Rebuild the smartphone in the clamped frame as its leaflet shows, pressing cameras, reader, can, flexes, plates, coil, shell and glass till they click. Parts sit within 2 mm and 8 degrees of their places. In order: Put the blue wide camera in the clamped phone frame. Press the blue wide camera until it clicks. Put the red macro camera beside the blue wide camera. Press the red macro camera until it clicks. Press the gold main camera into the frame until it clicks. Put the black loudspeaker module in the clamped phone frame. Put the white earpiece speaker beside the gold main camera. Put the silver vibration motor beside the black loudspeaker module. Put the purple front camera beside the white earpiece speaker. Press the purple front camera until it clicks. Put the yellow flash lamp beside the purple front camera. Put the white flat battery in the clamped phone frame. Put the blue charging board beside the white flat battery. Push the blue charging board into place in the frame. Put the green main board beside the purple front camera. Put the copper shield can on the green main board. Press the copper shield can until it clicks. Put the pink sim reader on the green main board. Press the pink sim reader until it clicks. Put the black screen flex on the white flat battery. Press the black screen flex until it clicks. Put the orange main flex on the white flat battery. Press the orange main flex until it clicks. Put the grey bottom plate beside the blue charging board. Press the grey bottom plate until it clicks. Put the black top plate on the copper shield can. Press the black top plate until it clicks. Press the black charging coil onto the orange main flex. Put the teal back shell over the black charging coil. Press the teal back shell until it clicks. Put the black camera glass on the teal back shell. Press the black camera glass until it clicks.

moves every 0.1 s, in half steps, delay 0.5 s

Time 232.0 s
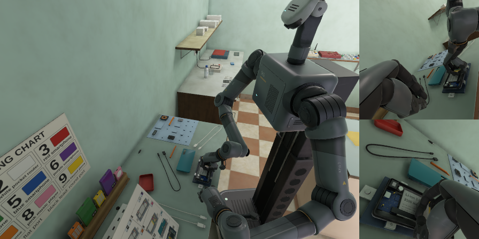C536 R535707421504600498416505555000t517540607i524550608m506544567r487541559e563643497 L525672359490590543538544419000t516459623i524448624m506449624r487448621e620641336

hold
R498488504t502504498i500497497m500500501r500500501
R497478512t501498499i500503499m500499505r500499504
R486482535t500492501i501511501m500500506r500500507e490488535
R476492560502500502500t500490501i501512501m500499508r500498508e489482555
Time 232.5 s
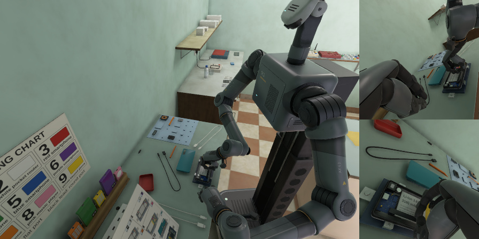C536 R535704421504600498416505554000t517540607i524549608m506545563r486542557e563643497 L525671358489590543538544419000t516459623i524448624m506449624r487448621e620641336

R467496582m500499507r500498506e497476574
R464500595500500502500t500497500e501470584
R462502599500498502500i500501500e506464586
R462502601502498502500i500499500e509460582
R460502601502500502500e511456577
